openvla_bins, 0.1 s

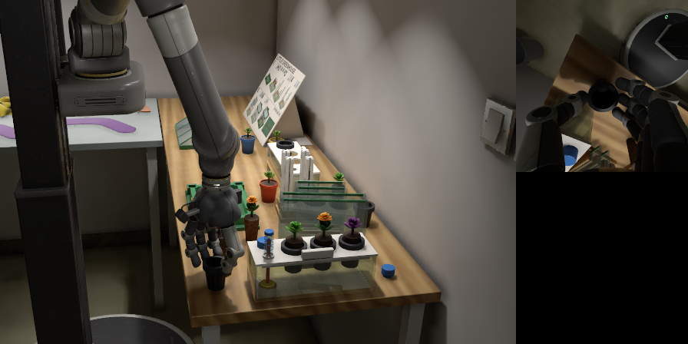R -92 191 1281, -3 92 39, -66 -31 68, 51, tips 0 -36 176, 30 31 177, 0 38 178, -30 31 177. Base. Camera 734, 2 -93 -38

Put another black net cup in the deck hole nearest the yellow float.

128 127 127 128 128 128 60 128 128 128 128 127 128 128 127 128 128 128 128 128 128 128
